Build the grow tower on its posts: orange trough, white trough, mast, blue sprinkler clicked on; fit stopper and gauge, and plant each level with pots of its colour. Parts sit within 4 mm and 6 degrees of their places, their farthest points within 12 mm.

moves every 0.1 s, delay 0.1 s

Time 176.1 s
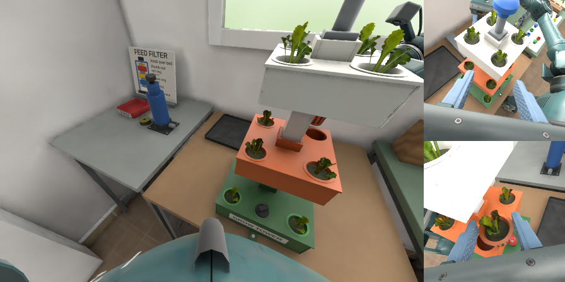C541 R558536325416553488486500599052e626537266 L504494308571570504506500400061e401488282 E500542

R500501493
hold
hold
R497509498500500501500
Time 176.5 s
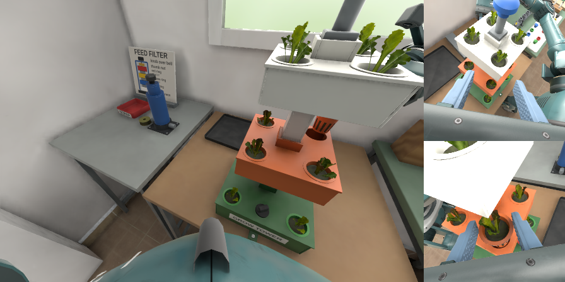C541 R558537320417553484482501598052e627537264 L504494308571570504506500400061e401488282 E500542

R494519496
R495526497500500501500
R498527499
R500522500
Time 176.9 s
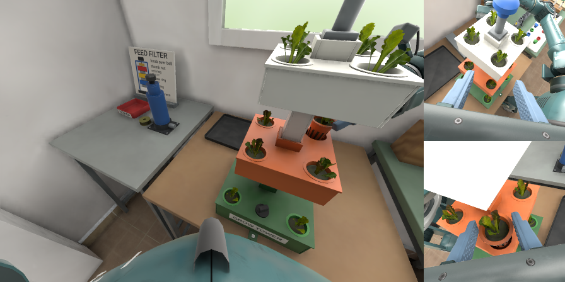C541 R556544319416552484482500598052e628539261 L504494308571570505506500400061e401488282 E500542

R500515500
R500507500
hold
hold
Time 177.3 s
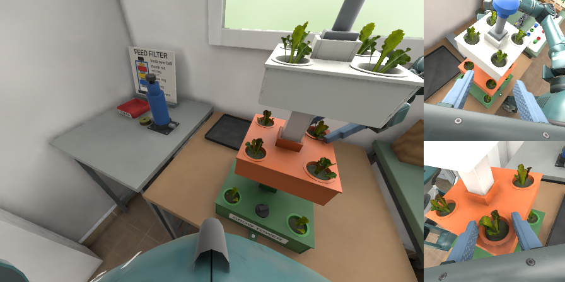C541 R556551319416552484482500598052e629540260 L504494308571570505506500400061e401488282 E500542

R500500500500500500509
R500499500
hold
hold
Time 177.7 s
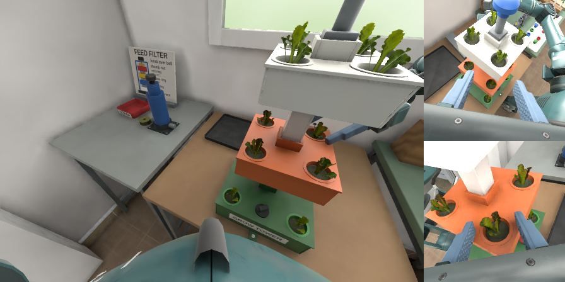C541 R556551319416552484482500598061e629540260 L504494308571570505506500400061e401488282 E500542

R501499500
R504497501
R509495502
R516492504e501495500
R523489506
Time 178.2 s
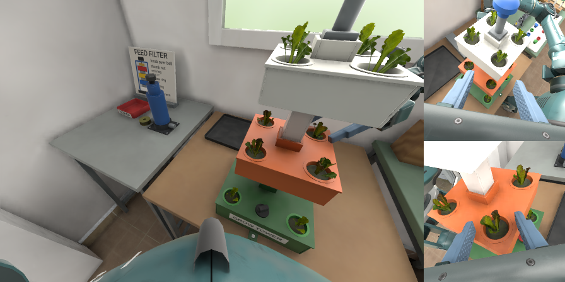C541 R558549319416552484482500598061e629540260 L504494308571570505506500400061e401488282 E500542

R528487507500499499500
R528488507
R522490506500499500500
R515493505500499500500
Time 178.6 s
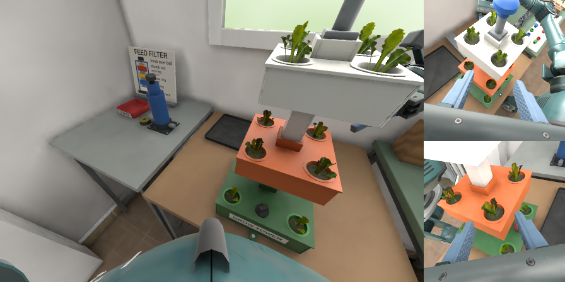C541 R570544322416552484481500598061e628538261 L504494308571570505506500400061e401488282 E500542

R508497502
hold
hold
hold
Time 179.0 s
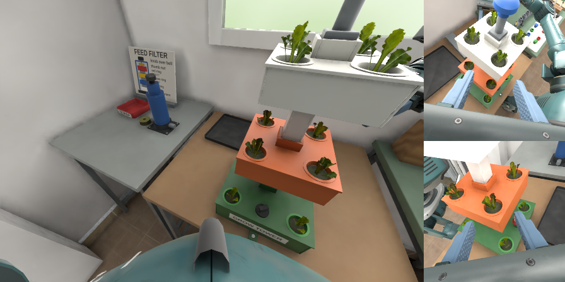C541 R574542324417552483480500598061e628538262 L504494308571570505506500400061e401488282 E500542

hold
hold
hold
hold
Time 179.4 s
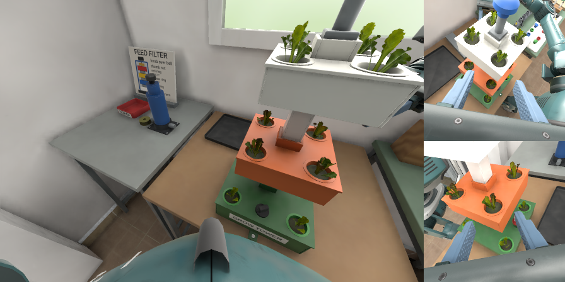C541 R574542324417552483480500598061e628538262 L504494308571570505506500400061e401488282 E500542

hold
hold
hold
hold
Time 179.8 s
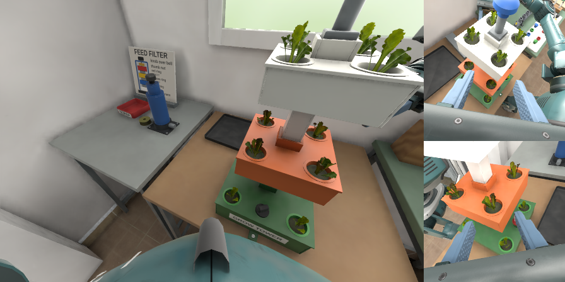C541 R574542324417552483480500598061e628538262 L504494308571570505506500400061e401488282 E500542

done
